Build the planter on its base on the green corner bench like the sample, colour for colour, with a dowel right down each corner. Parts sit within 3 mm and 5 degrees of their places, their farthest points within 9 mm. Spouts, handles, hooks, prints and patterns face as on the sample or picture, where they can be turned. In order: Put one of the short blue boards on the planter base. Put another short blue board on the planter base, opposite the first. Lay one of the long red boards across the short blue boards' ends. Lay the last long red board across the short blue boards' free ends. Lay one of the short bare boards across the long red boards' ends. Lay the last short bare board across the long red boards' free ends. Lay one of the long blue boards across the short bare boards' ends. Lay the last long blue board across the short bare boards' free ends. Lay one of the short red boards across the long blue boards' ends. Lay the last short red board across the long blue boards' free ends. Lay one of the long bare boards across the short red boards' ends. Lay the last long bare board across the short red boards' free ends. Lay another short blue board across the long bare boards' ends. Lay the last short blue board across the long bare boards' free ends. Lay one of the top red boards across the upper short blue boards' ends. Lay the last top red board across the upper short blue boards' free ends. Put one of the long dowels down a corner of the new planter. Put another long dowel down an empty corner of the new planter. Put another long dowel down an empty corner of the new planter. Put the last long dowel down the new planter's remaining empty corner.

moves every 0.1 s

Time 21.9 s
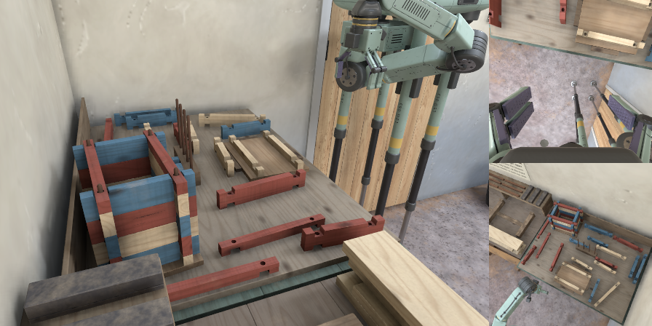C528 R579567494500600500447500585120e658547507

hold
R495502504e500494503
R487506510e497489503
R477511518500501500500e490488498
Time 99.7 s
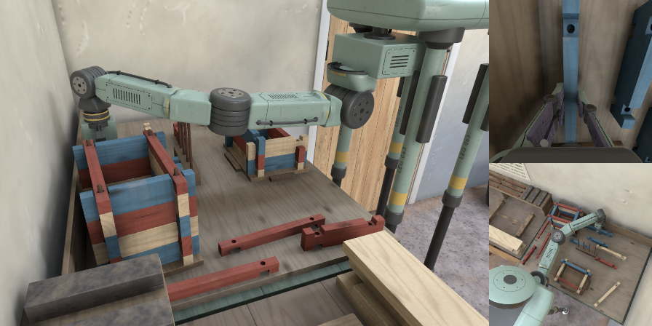C528 R405622462500600500592500540020e492571440

R506479504
R515468509e507482491
R523463514e510479487
R529460517e513478485
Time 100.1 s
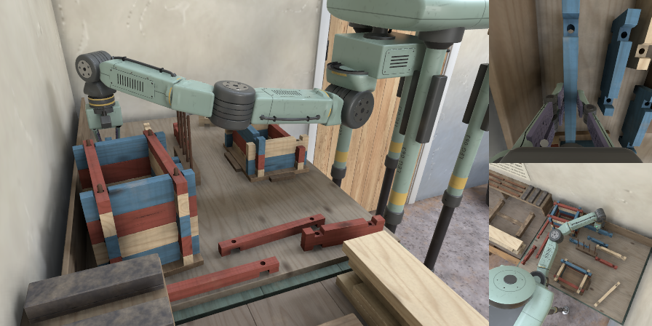C528 R410611465499600500592501540019e495565437

R532460519e513480486
R533462519500501499500e512481489
R534462521e512480491
R534463521
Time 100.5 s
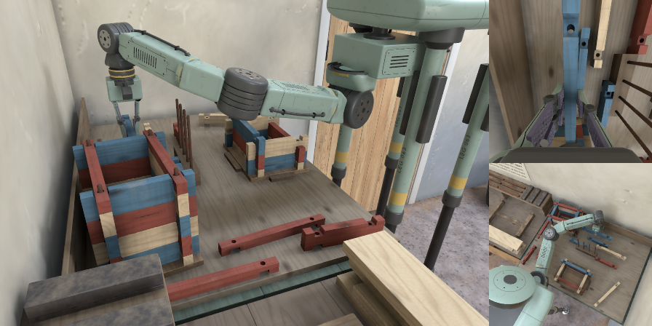C528 R423595473499600499592501539019e501557432

R534463521
R534463521
R534462521501501499500e509480499
R534463521e509478501
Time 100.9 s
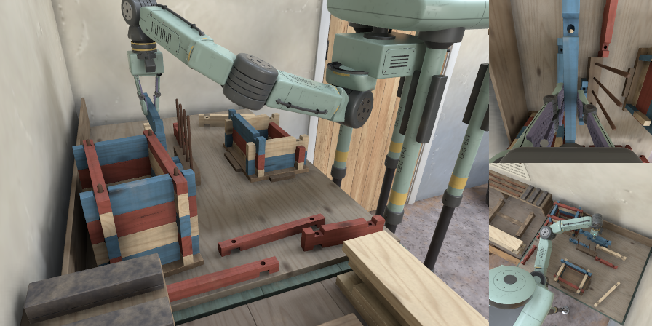C528 R437581482499600500592501539019e505549430

R534463521
R530468519
R526472516
R520478512
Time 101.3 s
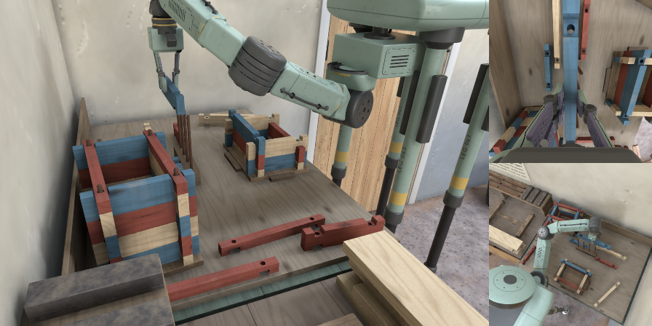C528 R449567490500600500592500539019e508542431

R513485508
R506493504
hold
hold
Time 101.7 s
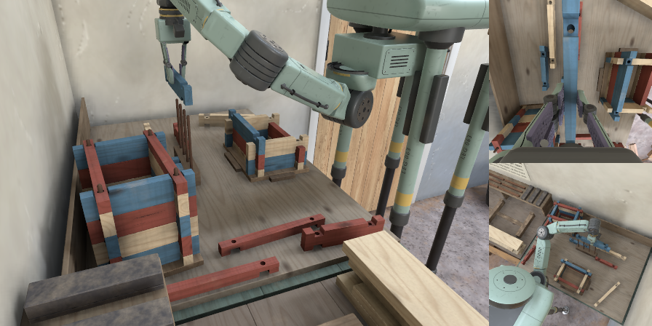C528 R453563492500600500592500539019e508540431

hold
B497502500
B490509500
R501499500 B479519500
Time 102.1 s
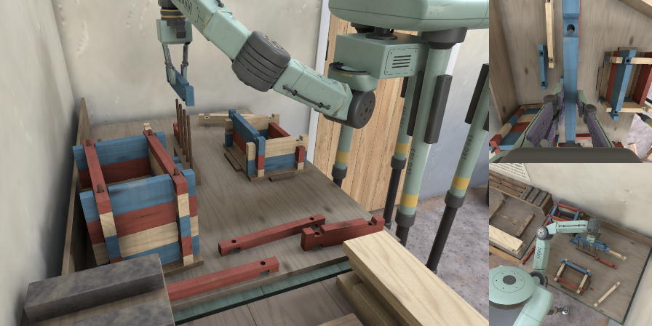C528 R455564491501600500592499539019e510540431

B469529500
B463534500
B461535500
B464533500
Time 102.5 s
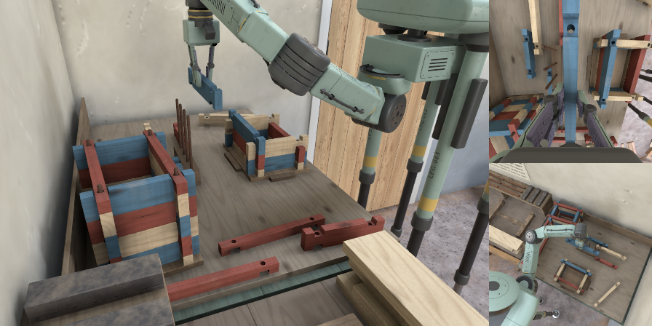C528 R475563484500600500592500539019e528540424

B470528500
B479519500
B490509500
hold
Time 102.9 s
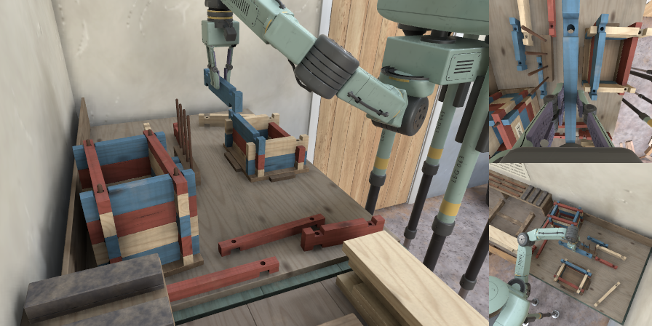C528 R485563480500600500592500539019e540540419

hold
hold
hold
hold
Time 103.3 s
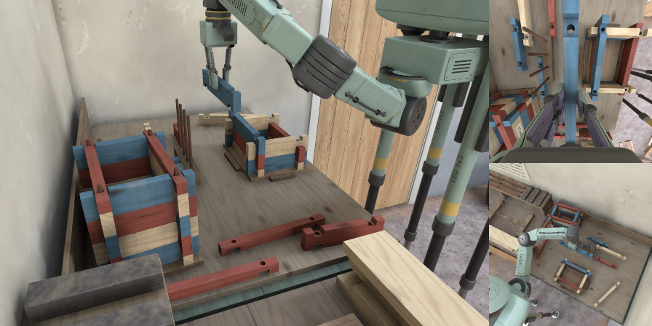C528 R484563480500600500592500539019e539540420

hold
R509504505
R519508512
R531513519
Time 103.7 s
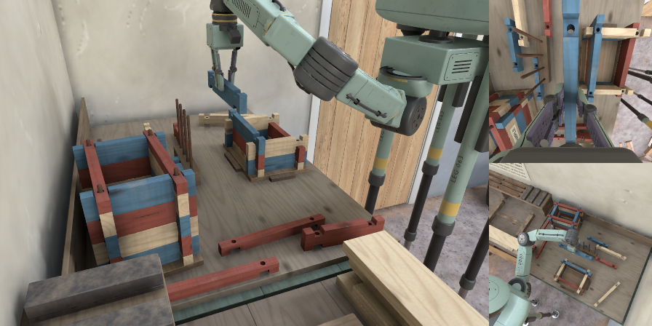C528 R489566483500600500592500539019e540541419

R538516524e505502493
R544519527500501499500e505500494
R545519528e503499497
R546520528e501499499
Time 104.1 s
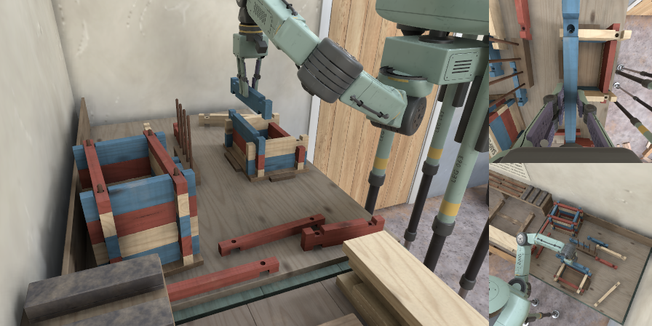C528 R504572493500600500592501538019e542541416

R546521528501501499500e499499502
R544521527e497499504
R543522527e495498507
R538523524e494498509
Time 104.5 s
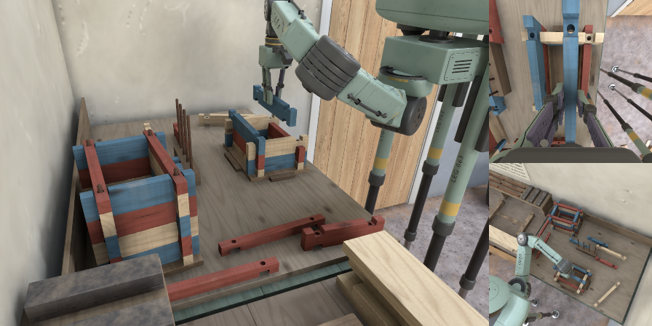C528 R524583505500600500593500537019e541540418

R531523519e493501509
R520521513e488511507
R512517508e485519505
R505509503e490515503
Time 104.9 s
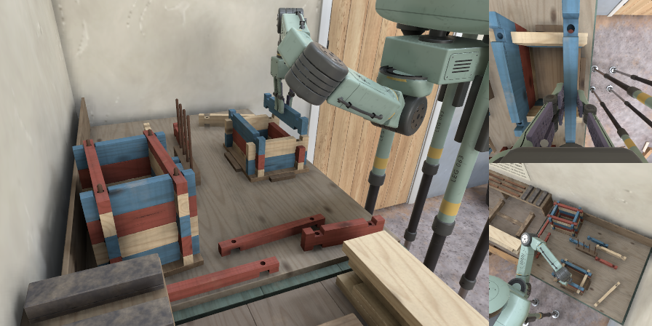C528 R532591510500600500593500537019e536544421

R501503501500501500500
hold
hold
hold
hold
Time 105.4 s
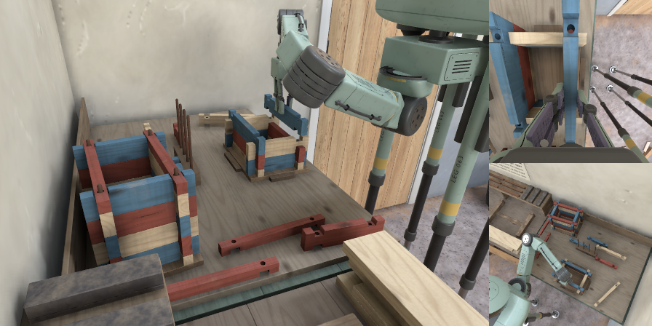C528 R532591510500600500593500537019e535546421

R500505499
R500511498499500501500
R500515498
R500515500
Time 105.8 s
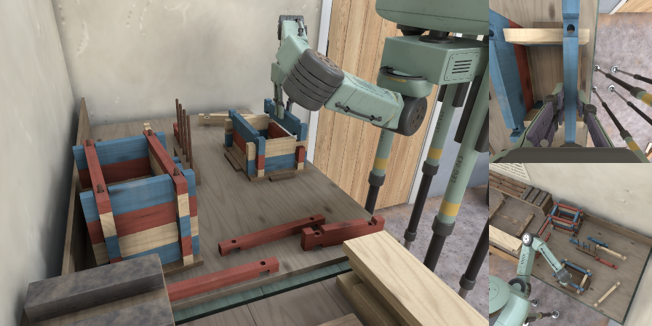C528 R532595510499600499593501536019e535547421

R500514500
R500512500
R500510500
R500507500
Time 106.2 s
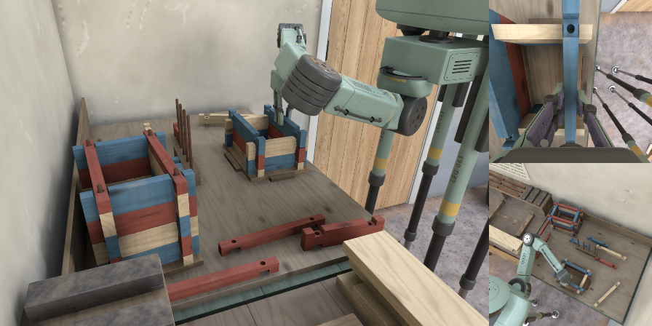C528 R532600510499600499593501537019e534549420

hold
hold
R500501500500500500510
hold
hold
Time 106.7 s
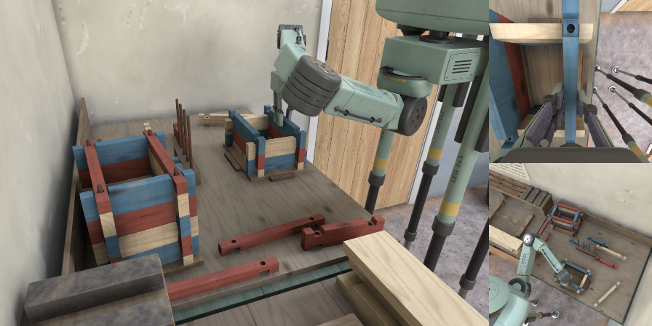C528 R532601510500600499593501537024e534550420

hold
R500498500500500500508
R500488500
R496477501
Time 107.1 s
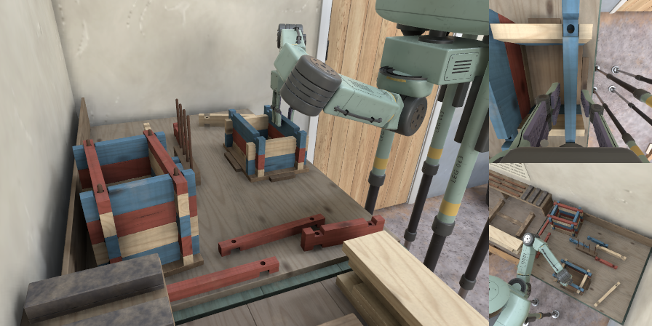C528 R532599510500600499593501536038e534549421

R478475505e500489507
R459480509
R446488511
R442494513
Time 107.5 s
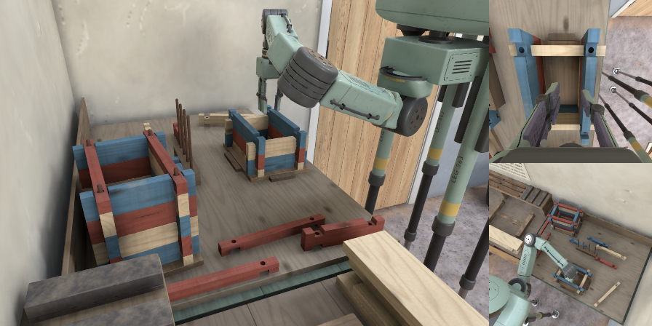C528 R518591513500600499593500537038e532547425

R442498513e485503523
R441499513e486502525
R440500513e486503527
R441502513e485506530
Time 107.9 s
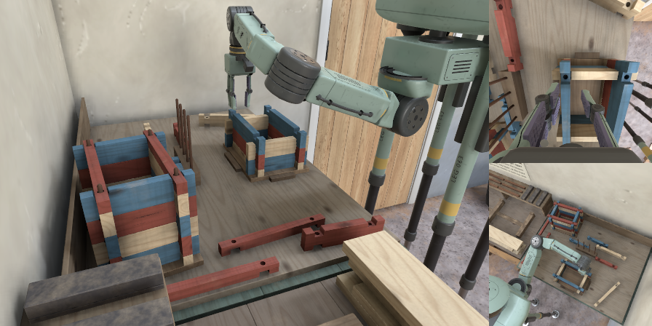C528 R494590518501600499593500537038e526548436

R442503513e486505532
R442504513e487506534
R441507513e487508538
R443512513e488510541
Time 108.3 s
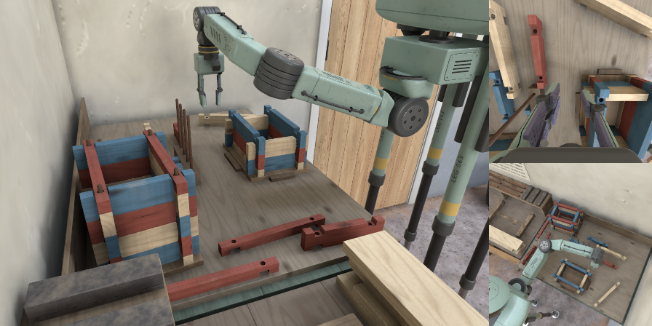C528 R470591523501600499593499537038e519551451

R445520513e489513543
R448527512e490517543
R460533509e493519533
R472537506501500501500e494520522
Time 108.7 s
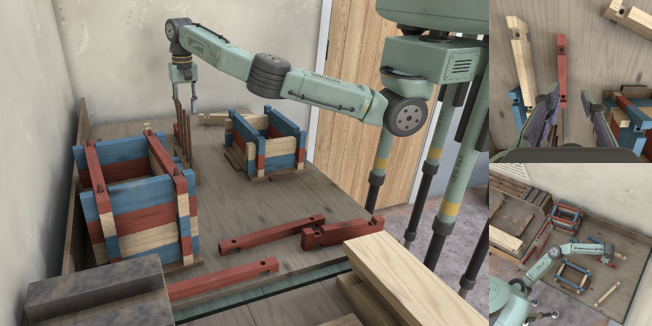C528 R450601527501600500593499537038e515557468

R484534504
R493525502
R498514501
hold
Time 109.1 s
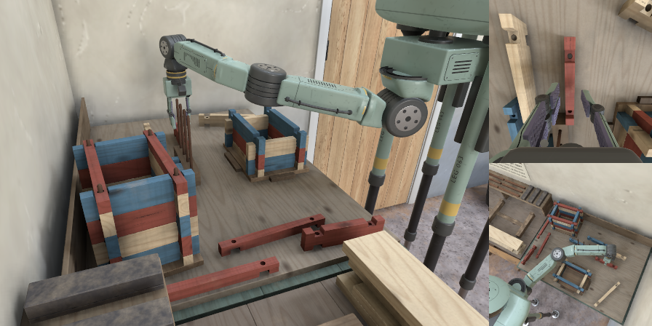C528 R446611528501600500593499537038e514563470

hold
hold
R499508500
R499515500
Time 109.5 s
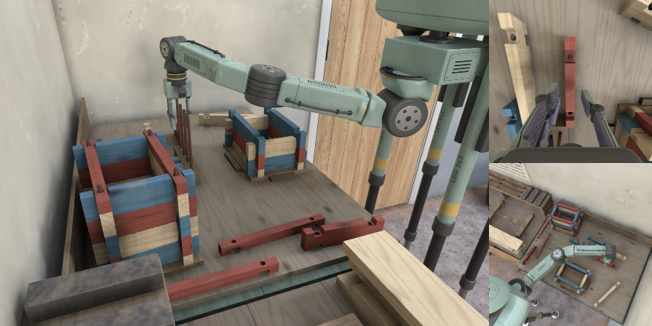C528 R446613528500600500593500537038e514564470

R500521499499500500500
R500521499
R500518500
R500512500500499500472
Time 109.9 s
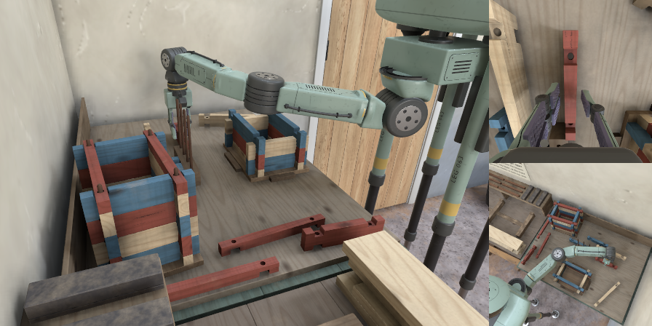C528 R445621528500600500593500536038e513568469

R500506500
hold
hold
R500500500
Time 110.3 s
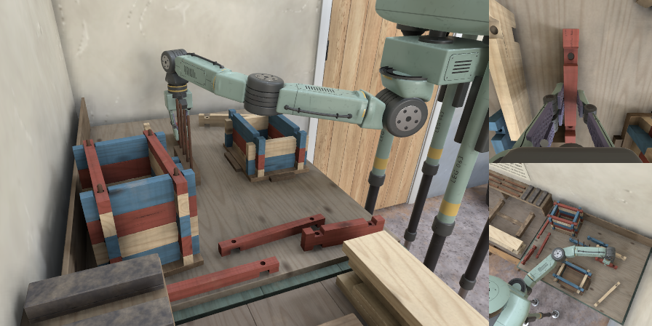C528 R446622528500600500593500537020e513569469

hold
hold
hold
hold
R500488500e502492500
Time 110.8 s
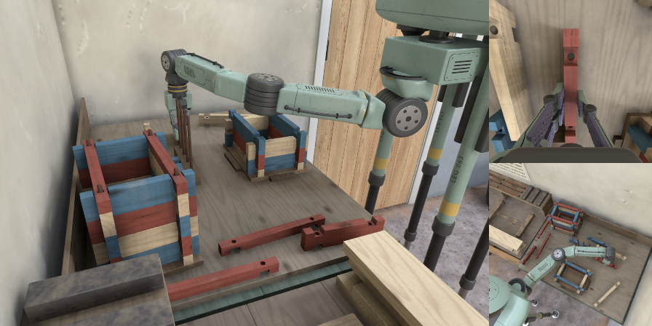C528 R445622528500600500593500537019e513569469

R500474500e503484503
R501457500e504478506
R503450499500497500500e506476505
R510450495500491500500e506473496
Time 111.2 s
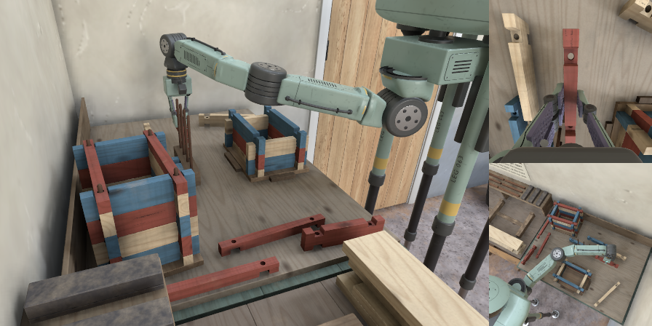C528 R446607528500600500592500539019e514561470

R518457490500484500500
R524464485500481500500
R528472482500480499500
R532477480500480499500
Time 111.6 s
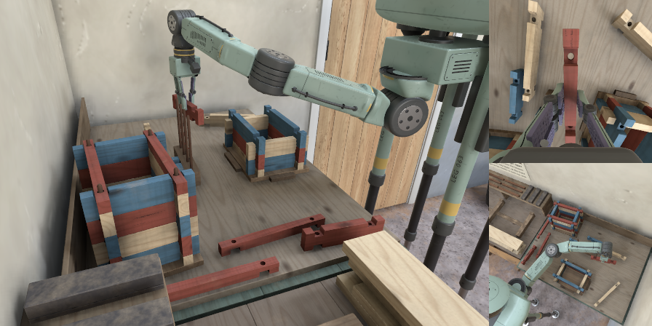C528 R455592522499600500580501560019e517552460

R535481480500480499500e512485462
R536484479501480499500e514485461
R537486478501479499500
R536489478500480499500
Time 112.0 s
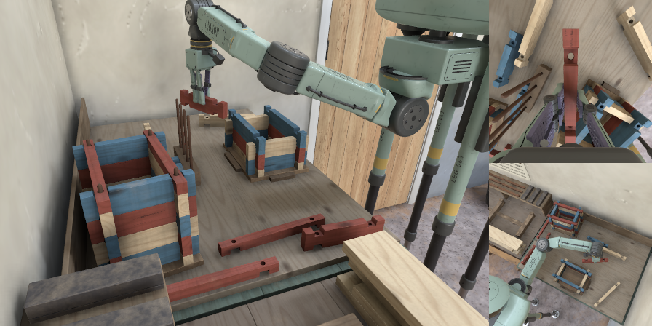C528 R470585514499600500560500580019e523546444

R537490478500480499500
R538491478500480499500e521488466
R538492477500480499500e523487468
R538492477500480499500e524487469
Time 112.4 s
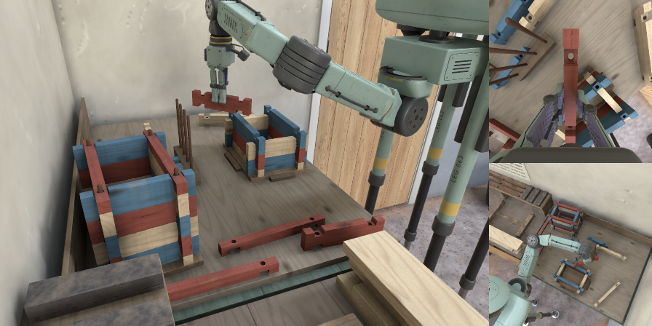C528 R485581505499600500535501594019e532541430

R538492478500480499500e525488471
R538492478500479499500e525492471
R538494478500480499500e520503472
R538495477501480499500e521505471
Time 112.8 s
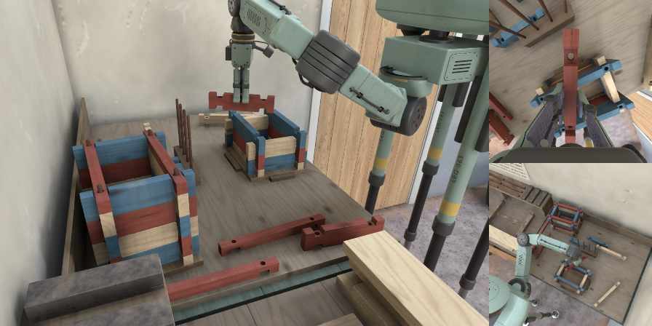C528 R501578496499600499507501600019e542539418

R537496477501480499500e526499473
R538498477500480499500e532494474
R538502478500480499500e534494475
R535508479500482499500
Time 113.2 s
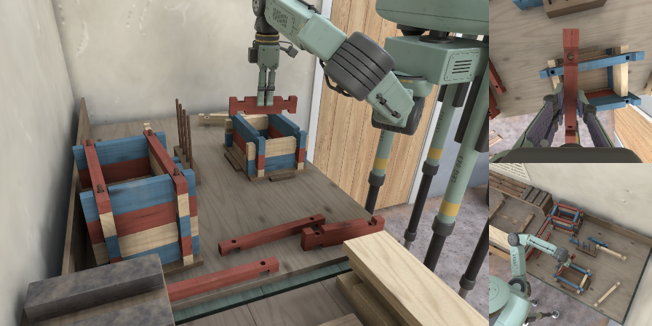C528 R516577487499600500478500598019e554537407

R531514481500484498500
R521517487501490499500
R511517494501495499500
R504511498
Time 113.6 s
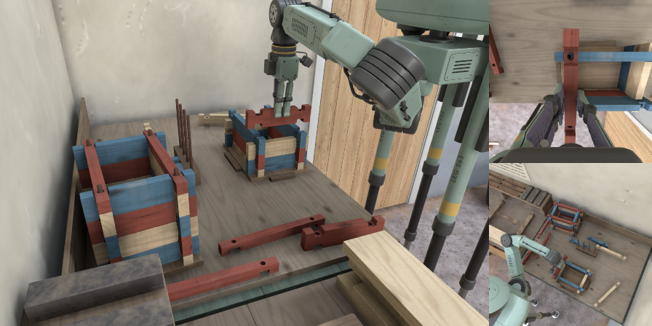C528 R526584481500600500463500593019e563539400

R501504500
hold
hold
R500506499
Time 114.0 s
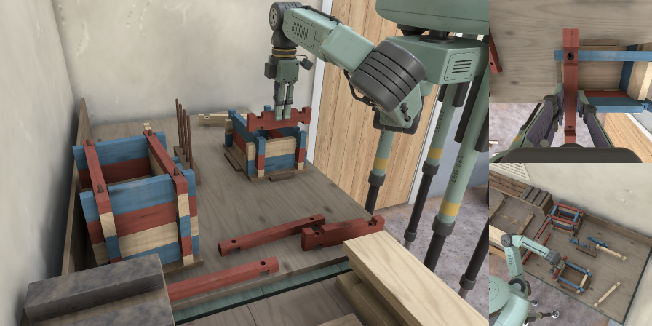C528 R526585481500600500463500593019e563540400

R501512499500500499500
R501515499
R500515500
R500514500
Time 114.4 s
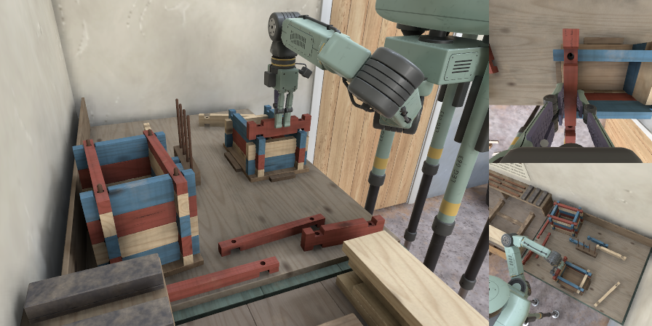C528 R526591481501600500463500593019e562542399

R500512500
R500509500
R500507500e501499500
hold
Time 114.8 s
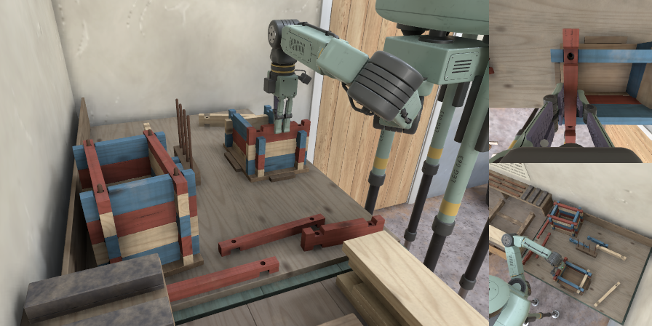C528 R526595481501600500463500593019e562543399

R500501500
hold
hold
R500500500
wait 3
R500500500500500500511
hold
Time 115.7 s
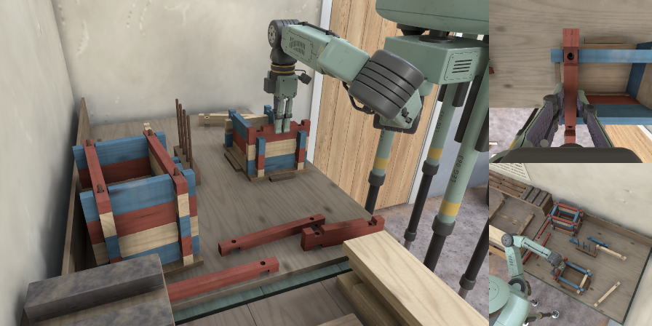C528 R526595481501600500463500593019e562543399

hold
hold
hold
hold
R500496500500500500508
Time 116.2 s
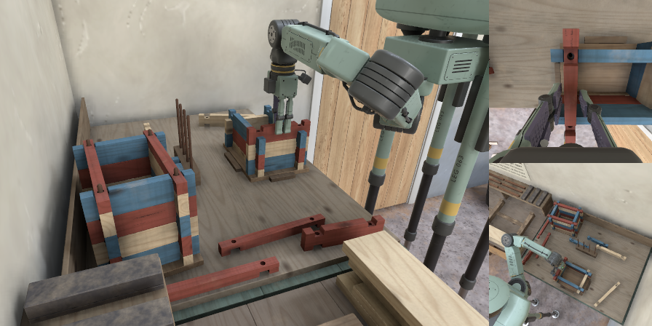C528 R526595481501600500463500593030e562543399

R500486500
R502477495
R507473481
R513478466500501500500
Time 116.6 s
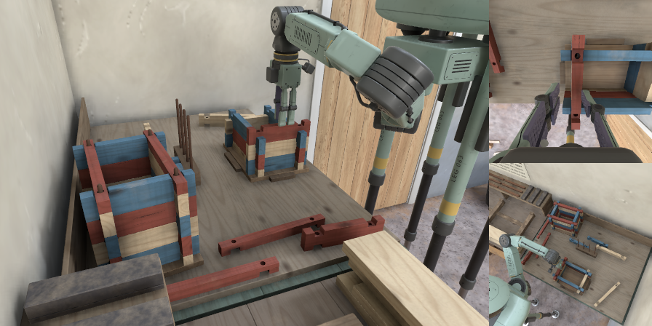C528 R527587478501600500463500593038e565542398

R517491454500502500500
R520504450e546525472
R520512449499502500500e558517477
R520514449e566510483
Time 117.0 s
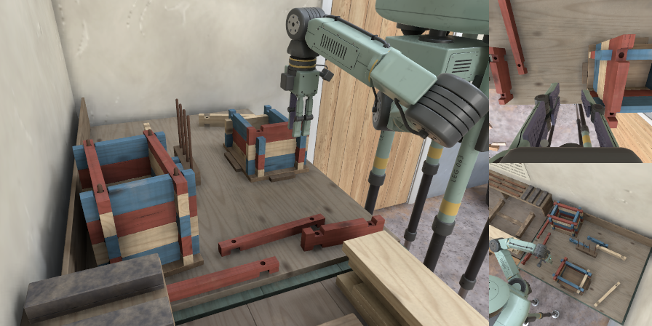C528 R536587456500600500466500594038e585550387

R520516449499502500500e569508489
R520517450e569506495
R520518449e568506501
R520518450499502500500e564506506
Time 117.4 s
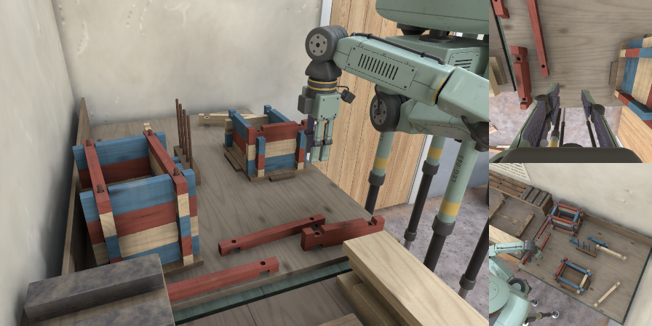C528 R543593438500600500467500594039e613554385

R520518451e560502512
R520519450499502500500e554507513
R519520451e545511513
R517522454500502500500e539508514
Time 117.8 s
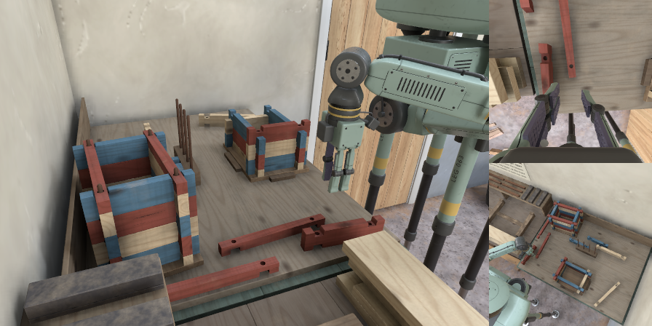C528 R553602415500600500470499595038e636557389

R516522459e531509512
R513520469499501500500e521511508
R508518479e512514503
R504515488e505510501
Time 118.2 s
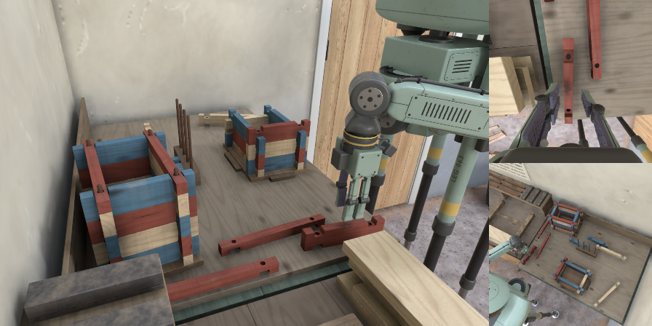C528 R558610404500600501471499596038e646562393

hold
R500502499
hold
hold
R500507501
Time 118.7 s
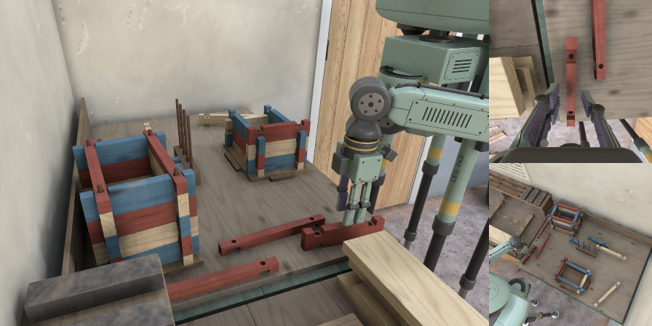C528 R558612403500600500471500596038e647563393

R500515501
R500521501
R500521501500501500500
R500517501
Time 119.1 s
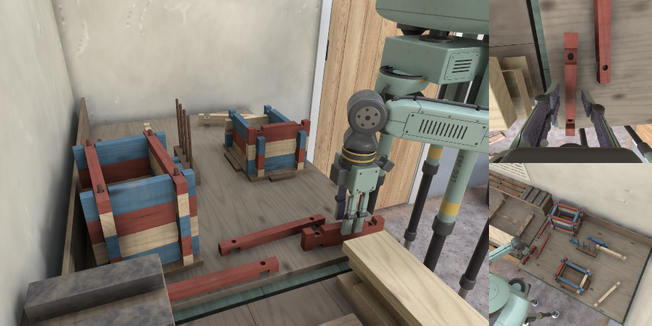C528 R558618403500600500471500596039e647568393

R500511500500500500471
R500505500
R500503500
hold
